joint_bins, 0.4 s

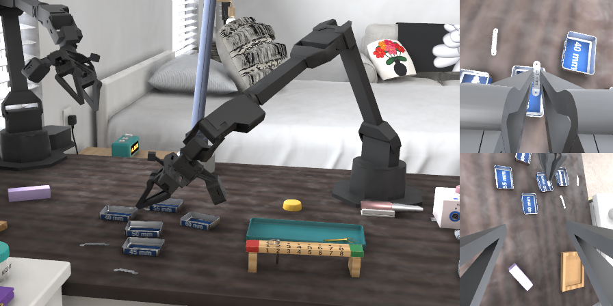R joints 51 -12 110 2 47 135, 313 -146 945, 34 46 -82, 92 0 39, 66. L joints 43 29 91 -136 -31 -65, 429 29 777, 17 -64 -75, -97 -25 0, 7. Camera 1508 486 1203, -93 -24 -26, -26 97 2

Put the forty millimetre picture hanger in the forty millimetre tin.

128 128 128 128 128 128 255 152 141 106 132 118 125 9
